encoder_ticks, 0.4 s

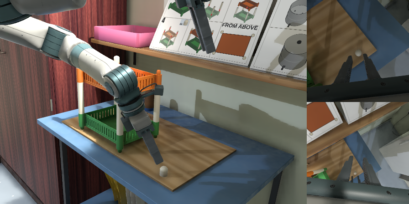R joints 115 60 -103 123 -96 99 -69, 547 -397 1164, 24 -30 -92, -78 -62 0, 31. L joints 67 -16 -104 87 44 -74 72, 455 -306 839, 32 -26 -91, -64 -76 -1, 35. Torso joints 780. Base. Camera -187 -693 1275, 80 50 -34, 55 -84 4
3361,2732,872,3445,954,3177,1260,31,2813,1865,868,3042,2551,1203,2870,35,780,0,0,2048

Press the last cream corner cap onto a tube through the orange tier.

3361,2732,872,3445,954,3177,1260,31,2808,1862,866,3032,2548,1211,2866,35,780,0,0,2048
